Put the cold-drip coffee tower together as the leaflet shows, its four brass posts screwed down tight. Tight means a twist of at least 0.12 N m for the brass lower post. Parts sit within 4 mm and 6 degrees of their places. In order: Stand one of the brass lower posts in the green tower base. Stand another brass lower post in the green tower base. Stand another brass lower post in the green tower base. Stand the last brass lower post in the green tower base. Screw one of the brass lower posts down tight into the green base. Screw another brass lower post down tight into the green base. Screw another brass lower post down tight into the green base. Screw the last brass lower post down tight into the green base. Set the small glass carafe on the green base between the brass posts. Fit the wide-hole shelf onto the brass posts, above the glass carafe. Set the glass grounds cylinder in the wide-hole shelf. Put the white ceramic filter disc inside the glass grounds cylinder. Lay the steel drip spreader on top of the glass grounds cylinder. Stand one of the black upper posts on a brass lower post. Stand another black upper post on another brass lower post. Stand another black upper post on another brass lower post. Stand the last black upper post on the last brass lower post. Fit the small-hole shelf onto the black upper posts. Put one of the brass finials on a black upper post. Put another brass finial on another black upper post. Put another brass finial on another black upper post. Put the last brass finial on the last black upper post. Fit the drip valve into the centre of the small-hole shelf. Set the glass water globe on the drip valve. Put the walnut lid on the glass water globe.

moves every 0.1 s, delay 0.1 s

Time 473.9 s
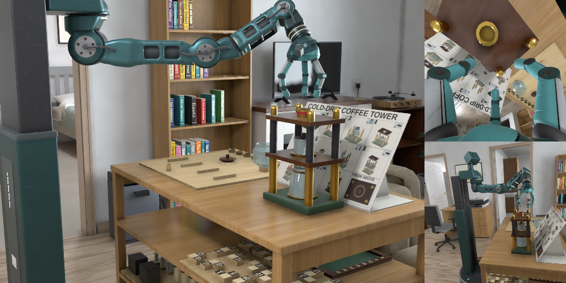C511 R565537643500600500427500569091t500446653i546527652m454527652e493508650

R494517569500483500500
R490519571501483500500
R486521572501482500500
R483521570500482500500
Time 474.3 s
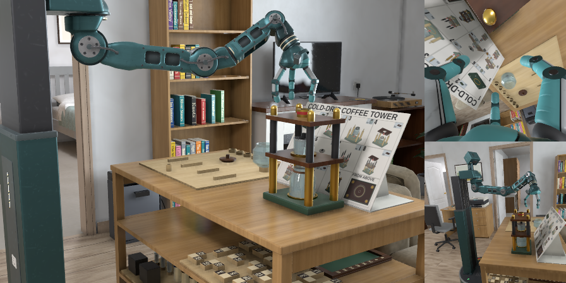C511 R561544672500600500413500549103t500440653i552530652m448530652e489517665

R480521567500483501500
R479522562500484501500
R479527556500485500500
R480538548501488500500
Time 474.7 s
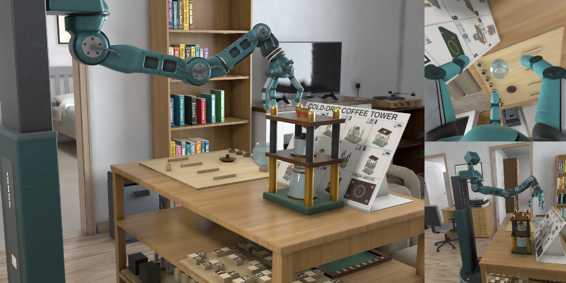C511 R553554699500600499404500527103t500440653i552530652m448530652e482524677

R482548539501490500500
R485554530501492500500
R488552523500493500500
R492540515500496500500
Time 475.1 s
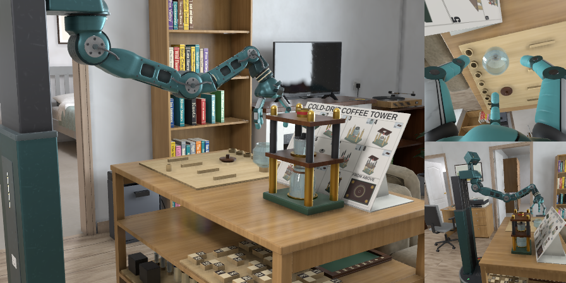C511 R547575712500600499401500515103t500440653i552530652m448530652e475536682

R495526508
R498512503501499500500
hold
hold
